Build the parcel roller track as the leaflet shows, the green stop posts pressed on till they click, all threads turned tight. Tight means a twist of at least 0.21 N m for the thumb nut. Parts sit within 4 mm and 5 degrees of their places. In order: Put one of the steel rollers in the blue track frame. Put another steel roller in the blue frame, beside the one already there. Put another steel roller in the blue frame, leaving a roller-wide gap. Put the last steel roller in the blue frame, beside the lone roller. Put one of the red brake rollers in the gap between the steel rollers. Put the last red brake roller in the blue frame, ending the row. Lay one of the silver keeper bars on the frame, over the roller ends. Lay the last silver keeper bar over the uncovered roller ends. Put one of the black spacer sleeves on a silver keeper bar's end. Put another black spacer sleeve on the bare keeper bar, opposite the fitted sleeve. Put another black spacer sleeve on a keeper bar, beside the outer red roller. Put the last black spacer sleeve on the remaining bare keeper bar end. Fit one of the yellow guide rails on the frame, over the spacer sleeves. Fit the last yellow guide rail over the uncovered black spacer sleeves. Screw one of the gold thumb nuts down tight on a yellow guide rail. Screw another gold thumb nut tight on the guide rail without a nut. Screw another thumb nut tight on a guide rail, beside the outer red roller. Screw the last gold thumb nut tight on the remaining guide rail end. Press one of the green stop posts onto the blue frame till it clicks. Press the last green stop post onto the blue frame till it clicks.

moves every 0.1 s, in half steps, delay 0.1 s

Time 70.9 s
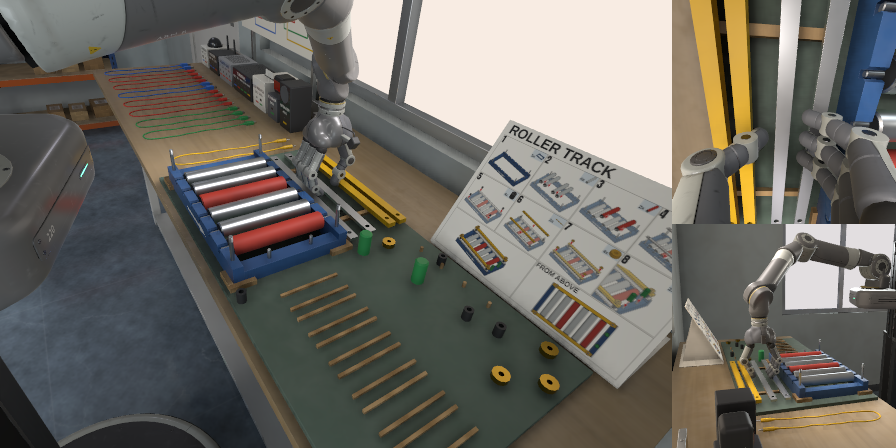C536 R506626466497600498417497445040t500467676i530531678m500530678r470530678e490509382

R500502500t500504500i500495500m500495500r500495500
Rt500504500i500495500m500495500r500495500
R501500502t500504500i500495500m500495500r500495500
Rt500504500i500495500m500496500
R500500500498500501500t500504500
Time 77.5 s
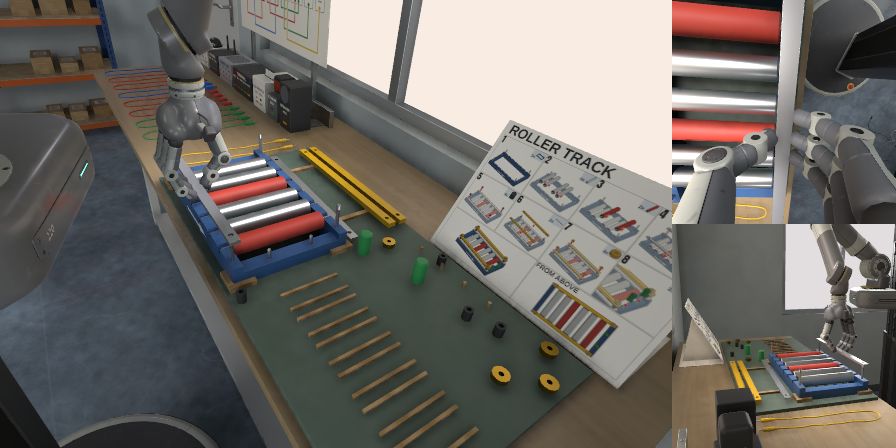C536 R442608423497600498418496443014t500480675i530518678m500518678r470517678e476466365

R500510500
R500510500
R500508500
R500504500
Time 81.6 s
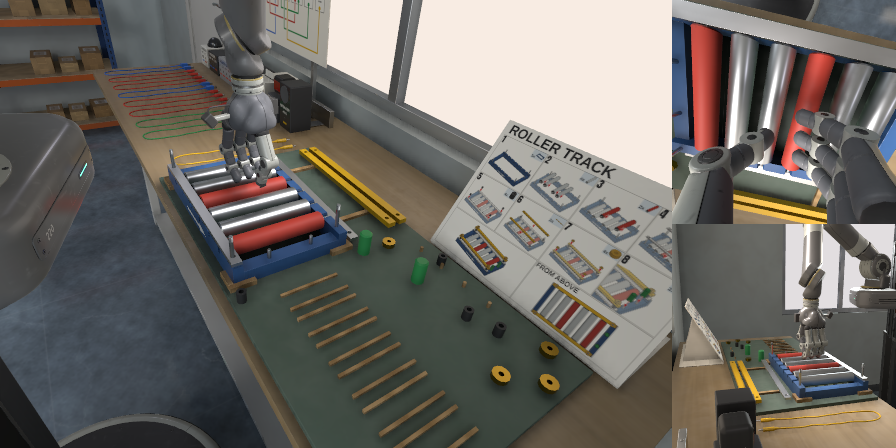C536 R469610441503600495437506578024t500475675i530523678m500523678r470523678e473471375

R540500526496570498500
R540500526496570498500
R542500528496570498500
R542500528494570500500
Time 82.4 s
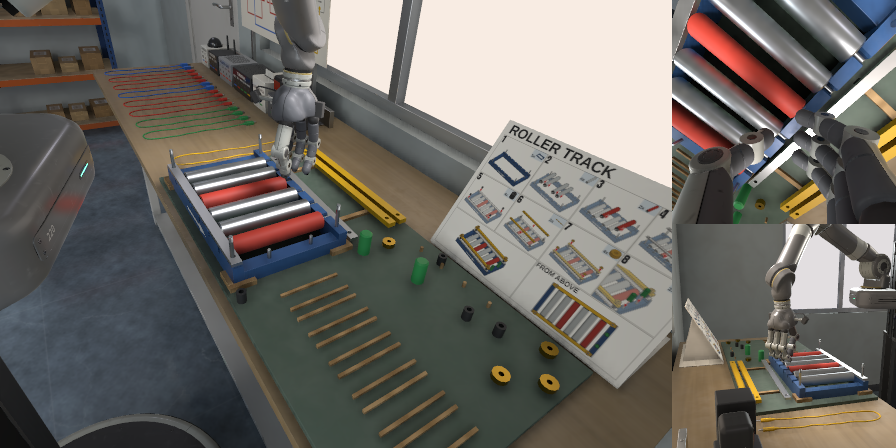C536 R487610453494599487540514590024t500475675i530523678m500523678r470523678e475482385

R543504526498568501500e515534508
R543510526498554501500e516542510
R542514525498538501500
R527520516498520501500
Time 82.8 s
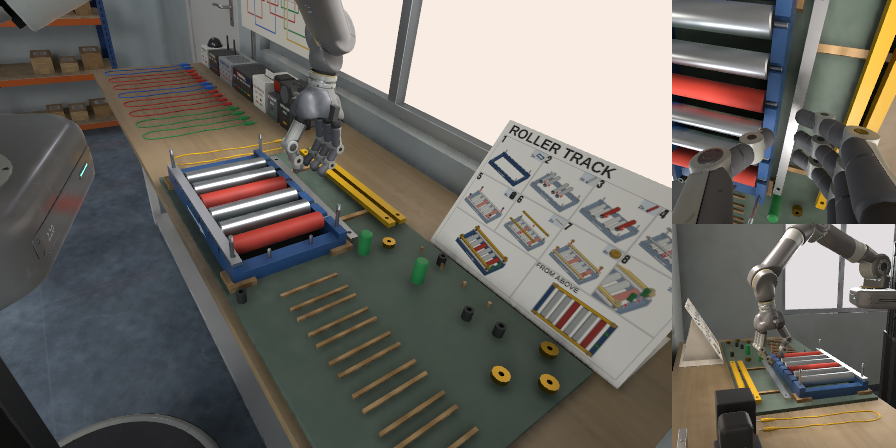C536 R497611459487599490578517560024t500475675i530523678m500523678r470523678e477491388

R511524507500506500500
R501518502
hold
hold
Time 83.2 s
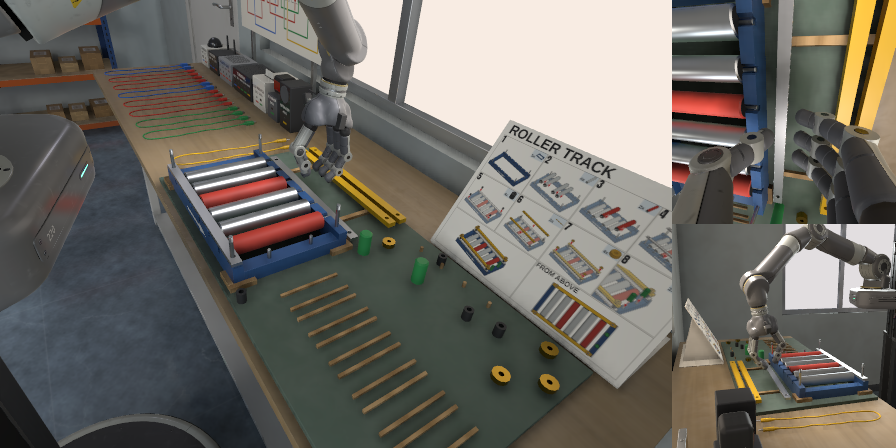C536 R500616461485598490584518552024t500475675i530523678m500523678r470523678e478497390

hold
R500512500
R500526500
R499532498502500499500
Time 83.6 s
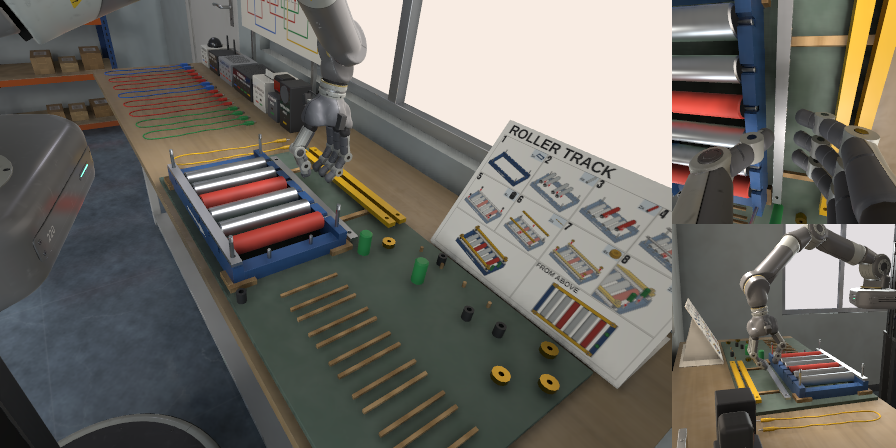C536 R500616462485598490583518552024t500475675i530523678m500523678r470523678e478497390

R500528500
R499524498
R500524500
R500520500
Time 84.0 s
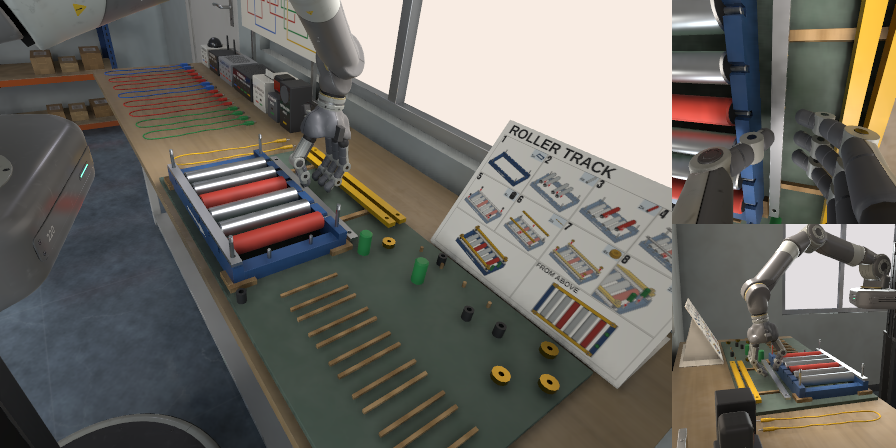C536 R500623461486599491583517552024t500475675i530523678m500523678r470523678e479501391

R500516500
R505508503
R513502510
R519500513t500499501
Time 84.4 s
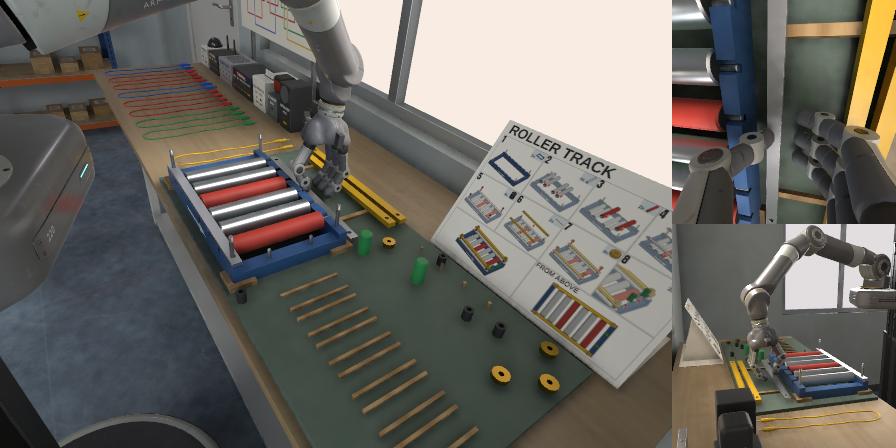C536 R501627462486599491583517552024t500475675i530523678m500523678r470523678e479504392

R520500512
R520500512
R520500512t500501500
R519500510
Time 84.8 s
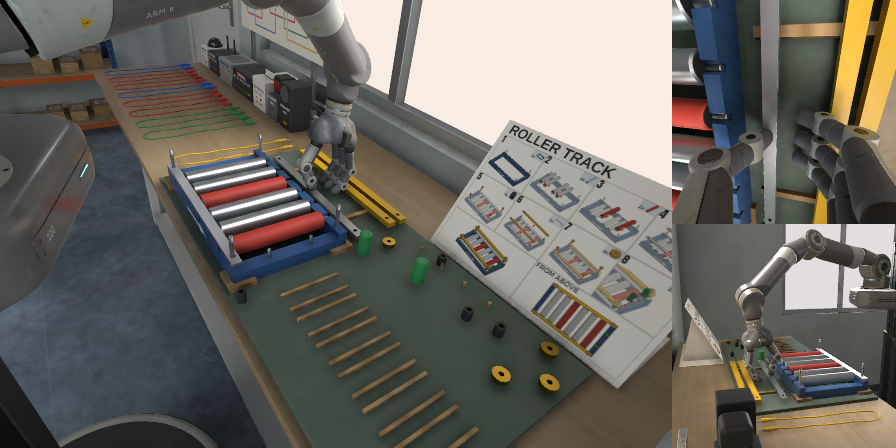C536 R505627465486599491583517552027t500473676i530523678m500523678r470523678e479508394

R516500510t500502499
R510496505t500503499
R499492498502500499500
R489484493507500489500
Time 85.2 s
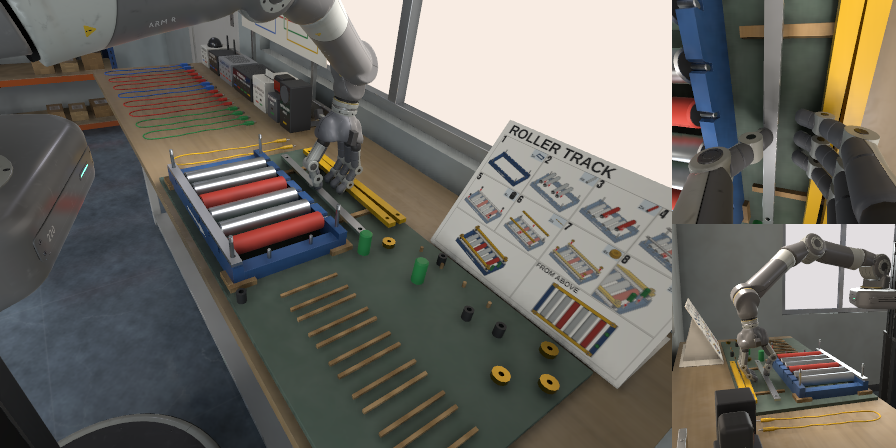C536 R508626467486599491583517552026t500474676i530523678m500523678r470523678e479512395

R484480490512500480500t500501500
R478482487515500477500t500499500
R477488485513500481500t500499500
R485494489508500488500
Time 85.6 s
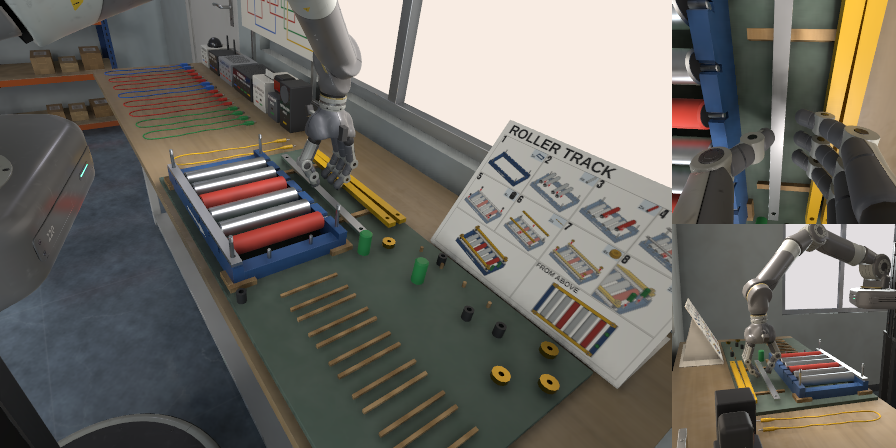C536 R505623465498600498585503553024t500476676i530523678m500523678r470523678e477497391

hold
hold
hold
R500502500
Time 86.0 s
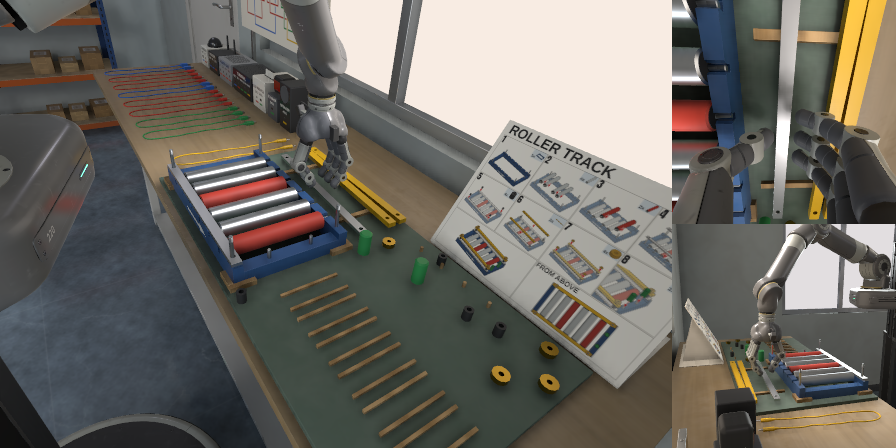C536 R503622464504600502585496553025t500475676i530523678m500523678r470523678e475491390

R500506500498502501500
R500516500
R500522500
R500522500
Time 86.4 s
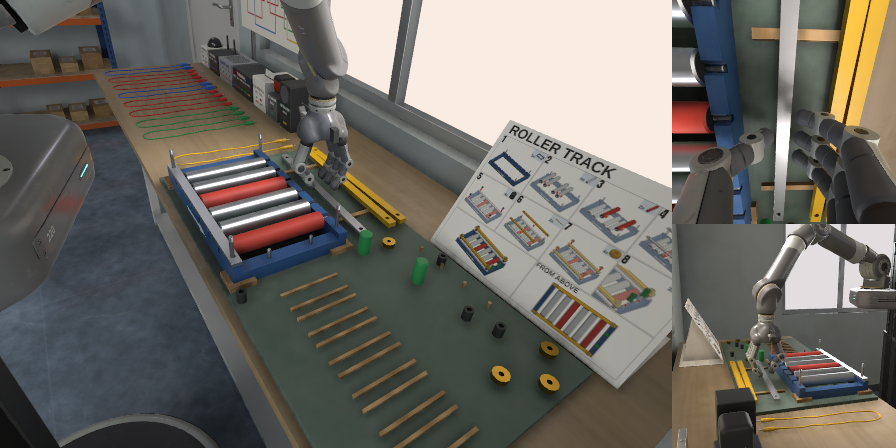C536 R503624464503600501585497552025t500475676i530523678m500523678r470523678e476493390

R500518500
R500512500
hold
hold
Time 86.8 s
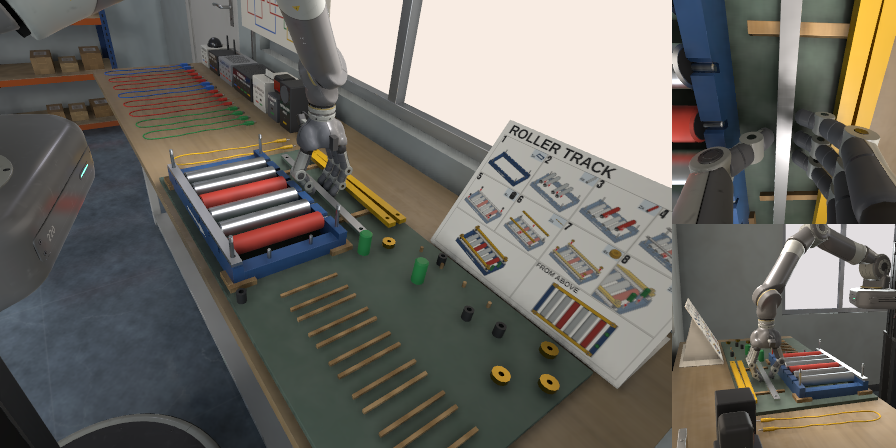C536 R503628464503600501585497552025t500475676i530523678m500523678r470523678e476496392

hold
hold
R499502498t500504500i500496500m500496500r500496500
R499502498503500500500t500505500r500495500
Ri500496500m500496500r500495500
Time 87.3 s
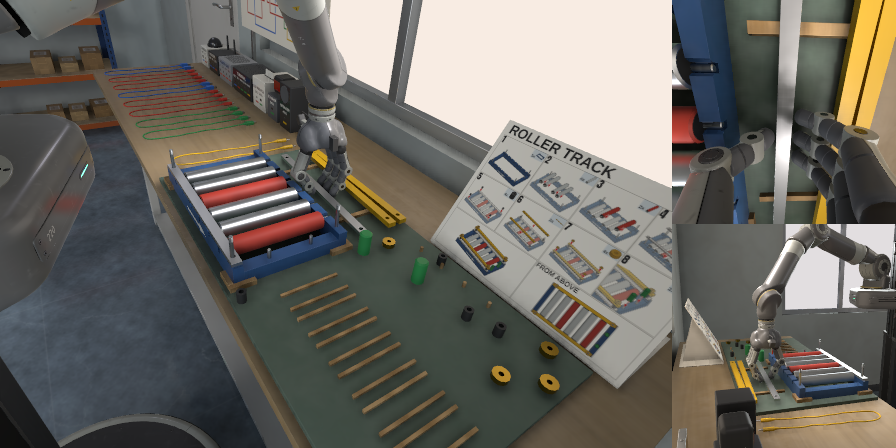C536 R503629464503600502585497552022t500476676i530521678m500521678r470521678e476496392

R500500500500500500500t500505500i500495500m500495500r500495500
R500500500t500499500i500500501r500499500
Rt500504499i500499500m500499500r500497499
Rt500513495i500494497m500495498r500493497
Rt500521491i500490496m500491496r500489496
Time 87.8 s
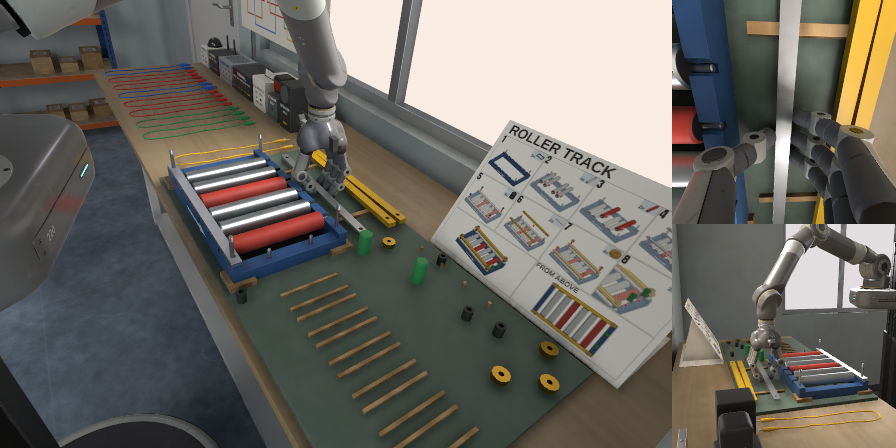C536 R503629464503600502585496552017t500478676i530519679m500518678r470518678e476495391

Rt500523489i500489495m500489495r500488495
Ri500488496m500489496r500487495
R500496500t500522491
R500482500e505490490
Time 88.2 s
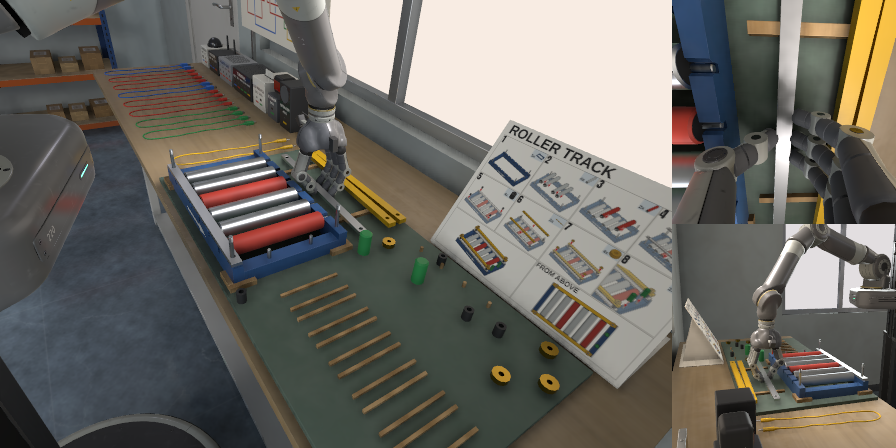C536 R503629464503600502585497552014t500480675i530518678m500518678r470518678e476496391

R499466498
R496450495
R489440493
R478436487502498499500
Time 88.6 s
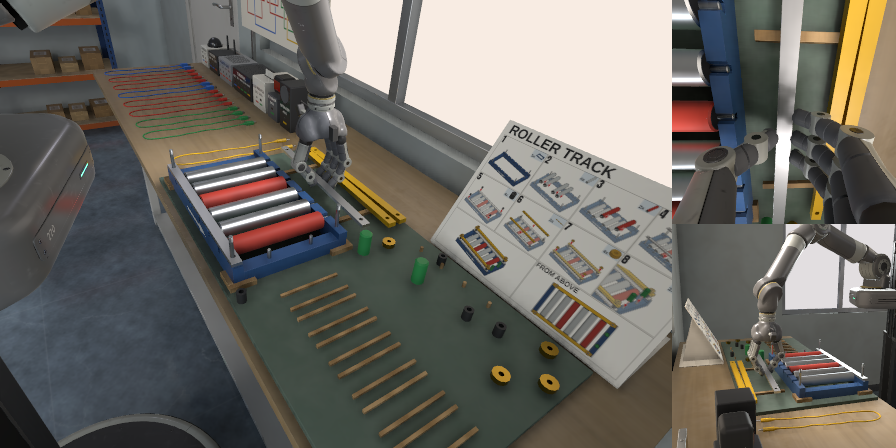C536 R503620463503600502585496552014t500481675i530518678m500518678r470518678e476491389

R468436478502496496500
R457436471
R449438467500498497500
R454454471500498497500
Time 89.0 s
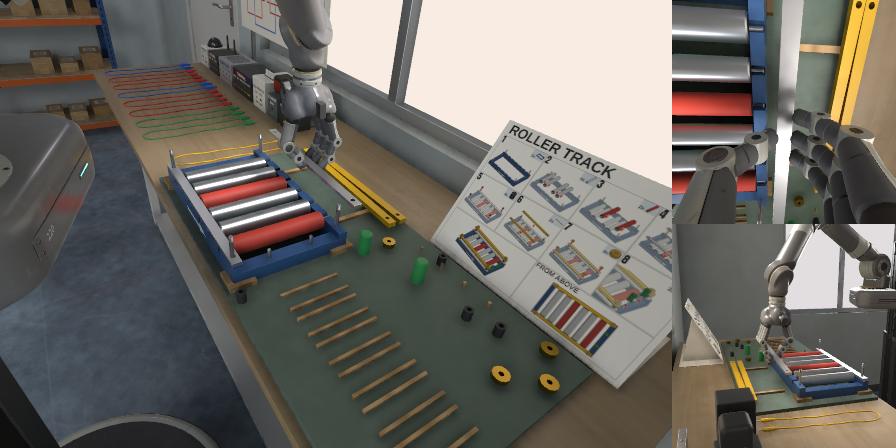C536 R495606458505600504584493554014t500481675i530518678m500518678r470518678e471476383

R464472476
R480498486500498500500
R493518495
R499516498498500501500
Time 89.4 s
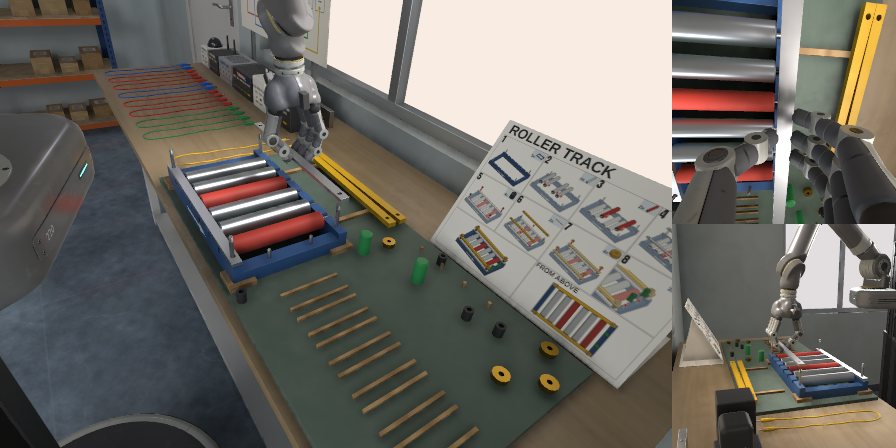C536 R488603454507600505583491555014t500481675i530518678m500518678r470518678e465467379

hold
R500498500
hold
R500500500
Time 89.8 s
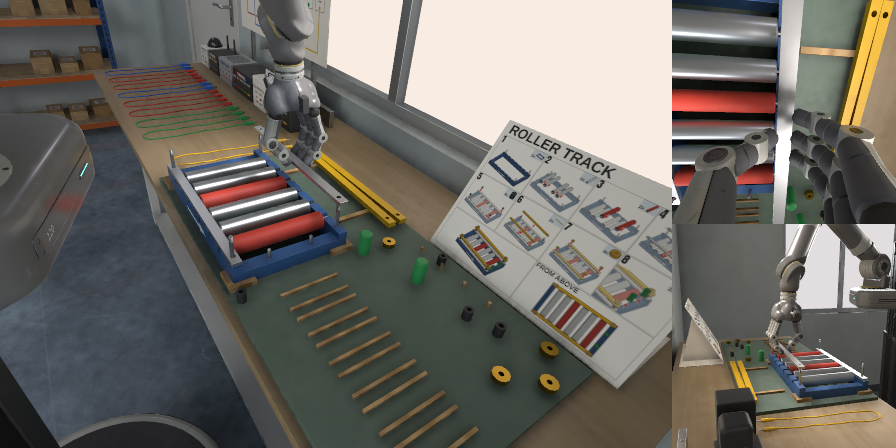C536 R488604454506600504583492555014t500481675i530518678m500518678r470518678e466468380

R500502500500498503500
R500504497500498506500
R502506499
R500508500
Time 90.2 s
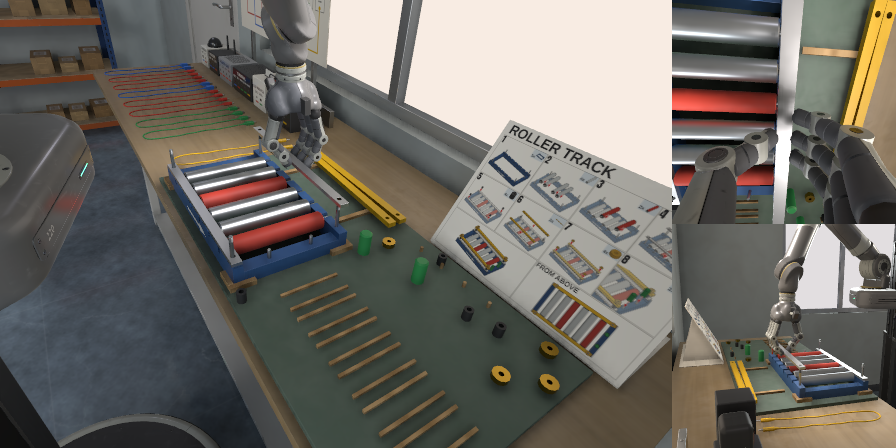C536 R488605454504600504583494556014t500481675i530518678m500518678r470518678e467469380

R497510500
R499510498
hold
hold
